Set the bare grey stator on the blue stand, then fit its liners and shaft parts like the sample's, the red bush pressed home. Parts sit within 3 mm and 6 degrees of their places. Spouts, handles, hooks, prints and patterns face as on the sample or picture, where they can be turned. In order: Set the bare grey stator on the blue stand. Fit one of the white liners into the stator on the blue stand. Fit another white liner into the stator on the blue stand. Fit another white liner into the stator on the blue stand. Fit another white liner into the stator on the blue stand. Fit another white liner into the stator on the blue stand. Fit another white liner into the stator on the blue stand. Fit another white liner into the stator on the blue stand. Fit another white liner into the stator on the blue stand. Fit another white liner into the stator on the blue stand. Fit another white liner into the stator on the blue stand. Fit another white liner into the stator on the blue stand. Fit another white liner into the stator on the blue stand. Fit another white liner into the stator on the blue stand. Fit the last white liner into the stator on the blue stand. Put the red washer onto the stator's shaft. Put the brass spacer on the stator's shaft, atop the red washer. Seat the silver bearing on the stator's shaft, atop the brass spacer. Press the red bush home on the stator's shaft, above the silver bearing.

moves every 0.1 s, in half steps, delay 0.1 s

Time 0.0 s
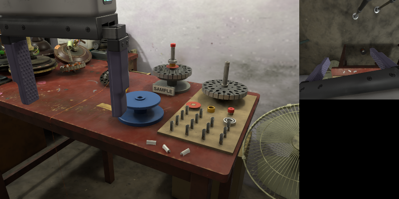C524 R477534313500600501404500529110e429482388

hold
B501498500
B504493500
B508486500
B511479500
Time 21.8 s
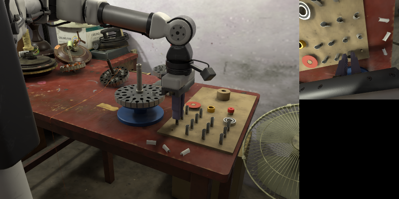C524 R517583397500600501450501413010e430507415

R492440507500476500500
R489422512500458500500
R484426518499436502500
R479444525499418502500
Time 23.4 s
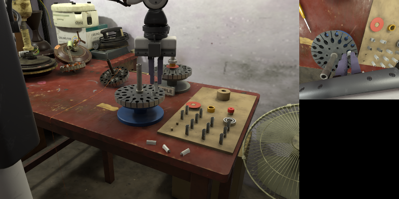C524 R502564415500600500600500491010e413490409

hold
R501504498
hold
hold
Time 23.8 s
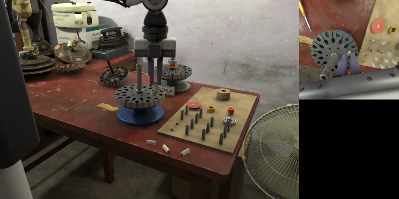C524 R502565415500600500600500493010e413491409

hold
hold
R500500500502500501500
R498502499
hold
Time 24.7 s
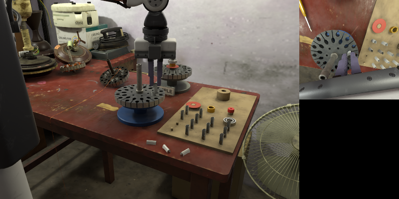C524 R502566415499600502600502492010e414490409

R500508500e500512503
R500510500
R500512500
R500512500
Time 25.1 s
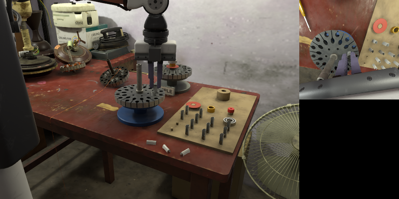C524 R502567415498600502600502492010e414492409

R500512500
R500514500
R500514500
R500514500
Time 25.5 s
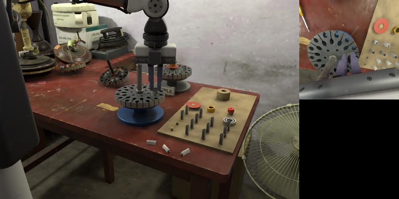C524 R502569415499600502600502492010e414493410

R500512500500500500512
hold
hold
hold
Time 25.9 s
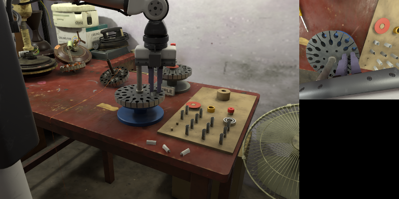C524 R502571414498600502600502492014e414493410

hold
hold
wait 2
R500490500500502500500
R503480500500508500500
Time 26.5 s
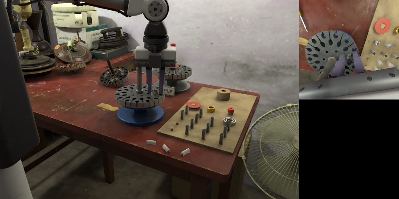C524 R502571414498600502600502492022e414494410

R508484496500524500500
R515492494500542500500
R523498489499564502500
R528500486499582502500
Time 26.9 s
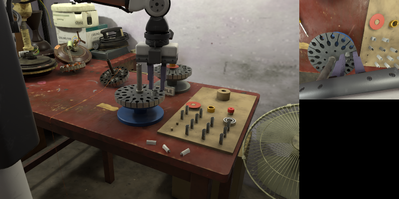C524 R504568414499600502597502475022e415493410

R533502482500596500500
R535502483500602500500
R535508483500602500500
R535518483500602500500
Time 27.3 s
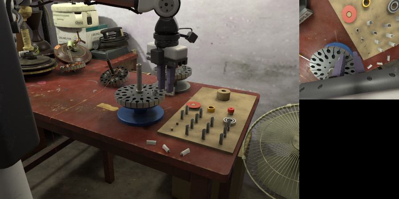C524 R510568410499600502561502421022e421495412

R535530483500602500500
R535538483499600502500
R531540485499588502500
R524536488498572499500
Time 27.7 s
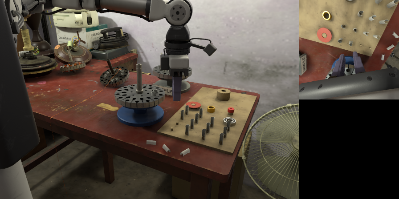C524 R518574407499600501491501400022e429501414

R516526492498550499500
R509518494500532500500
hold
R503502500500504500500
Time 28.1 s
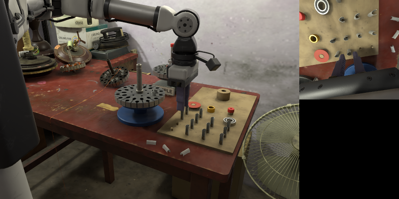C524 R521580405500600500452500412022e433505415

hold
hold
R499510502
R499518502500500500487
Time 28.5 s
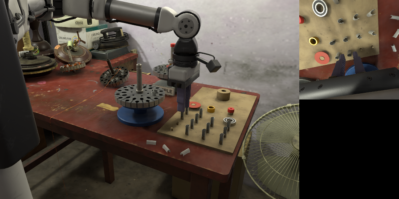C524 R522581405500600500450500413022e434505415

R499516502
hold
hold
hold
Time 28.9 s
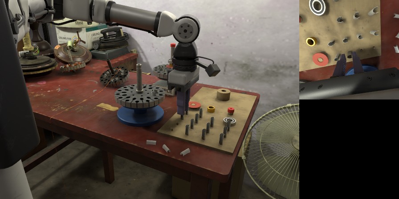C524 R522583405500600500450500413011e434506415

hold
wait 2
R500486500500498500500
R497468500500494500500
R493440502500480500500
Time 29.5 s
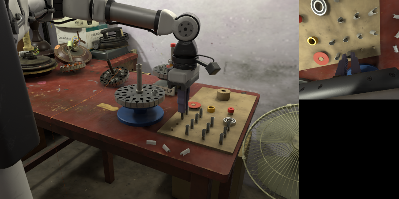C524 R522581405500600501451500413010e433506415

R490420507500462500500
R483420510499442502500
R478434513499428502500
R475460517499416502500
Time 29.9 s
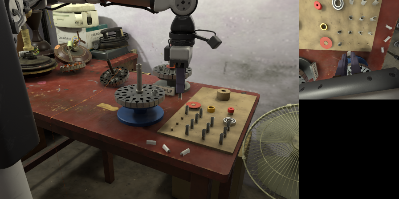C524 R519566407499600500482500402010e430497414

R476482519500410500500
R474496518500408500500e473488493
R474500518500410500500e473490493
R473502520500410500500e476488492
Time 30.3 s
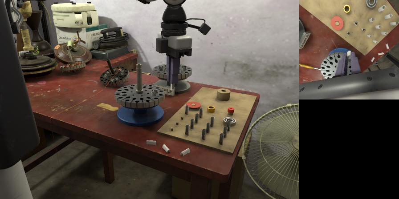C524 R513562411499600500546500411010e424492412

R473502520502408501500e479486492
R474500518500408500500
R474500518500408500500
R475500521500408500500
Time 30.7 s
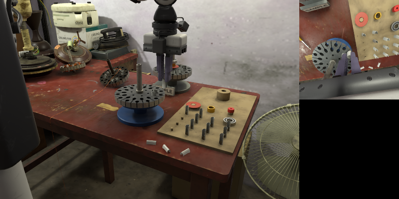C524 R508562415499600500591501460010e419489410

R476500519500412500500
R478502516500422500500
R480504513502434501500
R486510509502454501500
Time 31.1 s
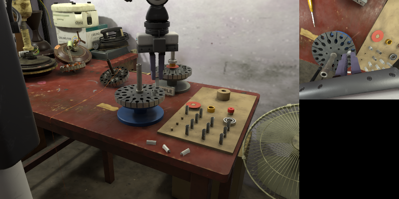C524 R503562419499600500598501519010e415485408

R492512507500472500500
R498512503
R499508502
R500506500500500500500
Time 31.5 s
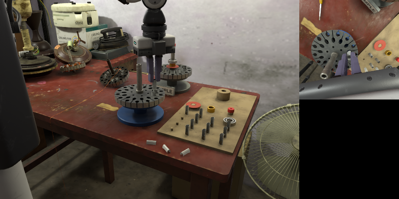C524 R501565420499600500593501537010e414484407

R500504500
hold
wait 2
R500502500
R500502500499500502500
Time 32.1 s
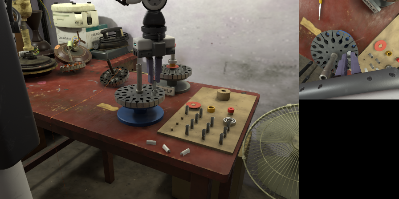C524 R501565420499600500593501537010e414485408

R500502500
R500504500
R500508500
R500510500
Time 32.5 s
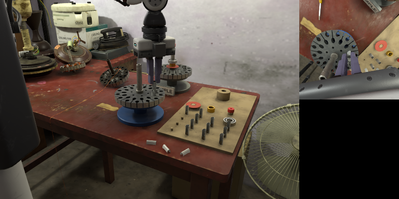C524 R501566420498600500593502537010e415485408

R500512500
R500514500
R500514500
R500514500
